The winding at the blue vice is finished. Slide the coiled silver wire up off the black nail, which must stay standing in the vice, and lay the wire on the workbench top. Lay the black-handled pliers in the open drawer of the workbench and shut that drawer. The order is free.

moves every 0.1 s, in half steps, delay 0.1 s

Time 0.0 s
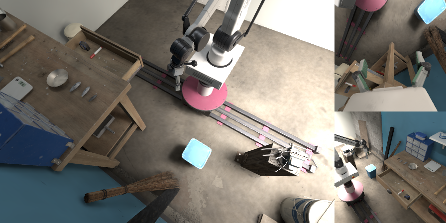C568 R500694379484599504531509405126e588575454

hold
R502502492
R506504481499502498495
R516508455495504494500
R526512428492506491490
R539516399489510488500
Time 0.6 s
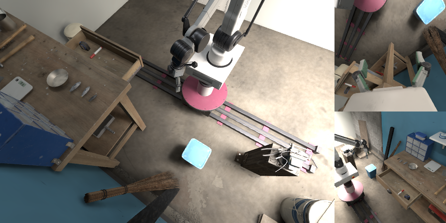C568 R501695376485599504530508405126e587575453

R552520376488512486485
R564522363487514481500
R576524360487512481480
R585524363487512479500
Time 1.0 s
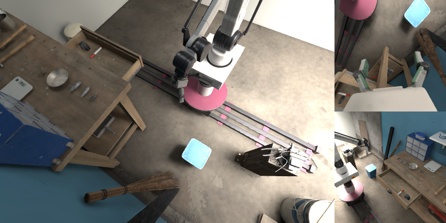C568 R508698358492600498524500403117e580576445

R593522365489512480494
R599522371489514480500
R604522375489514480495
R612522383489514480500
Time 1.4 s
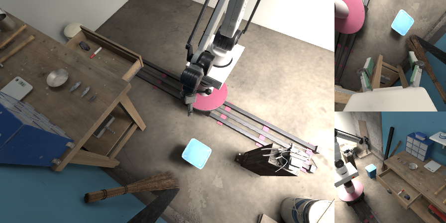C568 R523701335503600493516492402100e575577433

R617520387492512479494
R624520393494512479500
R629520399494512479494
R633520406494512479500
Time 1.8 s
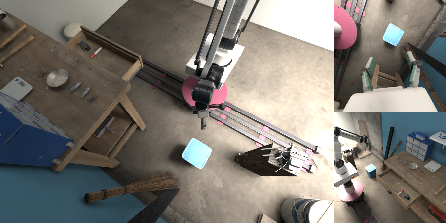C568 R539705318511599488509487401090e574580422

R637520414496512480494
R641518419496512478500
R646518425498510479495
R650518432498510479500
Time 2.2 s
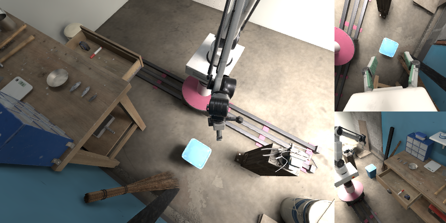C568 R564708301522596485499484401079e576583412

R652518439499510481494
R654518446499512481500
R654518452501512482494
R656518459501512482500
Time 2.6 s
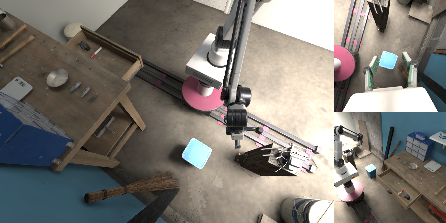C568 R588711290531593483492485402069e580586404

R659516464501510482495
R661516473501510482500
R661516477503510482494
R663516486503510482500
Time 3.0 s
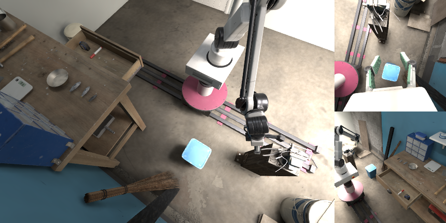C568 R615714284539590482484487402059e587589397

R664516491505510483494
R663516499505510483500
R661516505505510483495
R660518510507510483500
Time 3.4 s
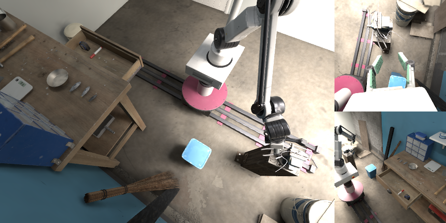C568 R641717282546587482477492403048e596593392

R656520516507510485493
R643530516506508487500
R628542513505506489492
R602560508502504492500
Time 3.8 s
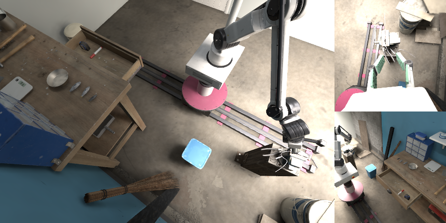C568 R667721284552584482471497404037e605596389

R577574500502502494495
R554576495
R536570492
R521550494
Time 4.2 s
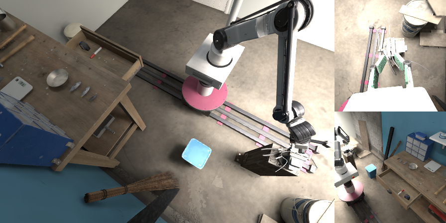C568 R682732284554582482469500405026e614604382

R511532497
hold
hold
hold
